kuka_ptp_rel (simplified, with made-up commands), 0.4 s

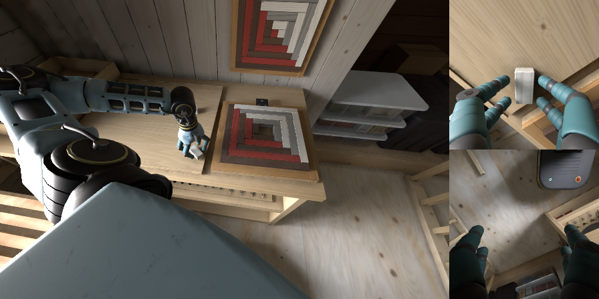R joints 116 98 -97 135 101 -106 -52, 310 -350 210, 0 0 -100, 0 100 0, 112, tips 19 -66 131, 19 66 131, -19 66 131, -19 -66 131. L joints 52 96 -71 133 -100 73 29, 318 354 46, 0 0 -100, 98 -18 0, 40, tips 18 28 131, 19 -28 131, -19 -28 131, -19 28 131. Torso joints 602. Base. Head 38 55. Camera 111 47 552, 45 35 -82, 61 -79 0

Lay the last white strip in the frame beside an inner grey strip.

L: PTP_REL {A1 -0.59, A2 -0.42, A3 -0.39, A4 -0.41, A5 -0.77, A6 -0.66, A7 0.16}
L: GRIP(11.5)
L: SET_thumb({thumb_x 0.0, thumb_y -7.3, thumb_z 0.0})
L: SET_index({index_x 0.0, index_y 8.3, index_z 0.0})
L: SET_middle({middle_x 0.0, middle_y 6.9, middle_z 0.0})
L: SET_ring({ring_x 0.0, ring_y -6.9, ring_z 0.0})
